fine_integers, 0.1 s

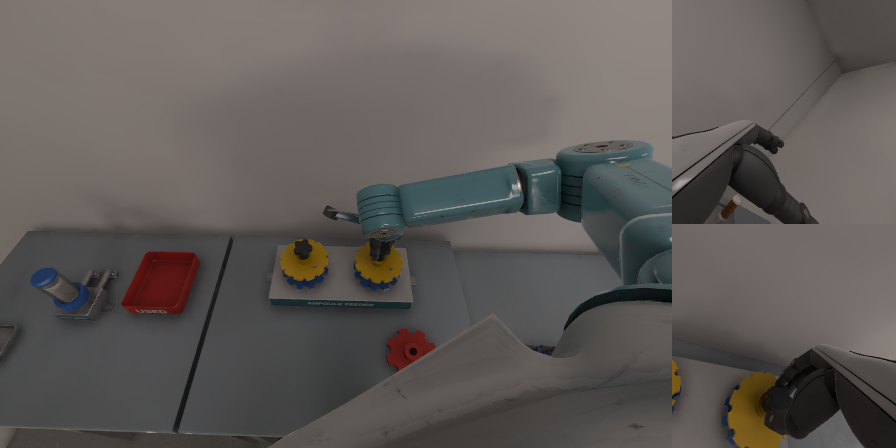R 384 -302 991, -5 11 -99, 47 -87 -12, 32, tips 13 21 124, 22 68 126, 4 69 125. L 365 376 1141, 92 -36 13, -31 -90 -29, 96, tips 15 12 123, 21 -106 124, 4 -106 125. Base. Head -28 51. Camera 90 -36 1547, 55 -30 -78, -47 -88 0
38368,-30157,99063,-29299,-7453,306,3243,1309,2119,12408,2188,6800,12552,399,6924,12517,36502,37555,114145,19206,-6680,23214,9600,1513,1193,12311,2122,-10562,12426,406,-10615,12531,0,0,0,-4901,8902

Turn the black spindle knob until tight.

38127,-30228,99068,-29957,-4033,281,1728,2104,5031,11505,2008,4801,11853,422,5770,12105,36410,37561,114182,19193,-6689,23222,9600,1512,1192,12312,2123,-10560,12426,406,-10613,12531,7,12,1,-4895,8902
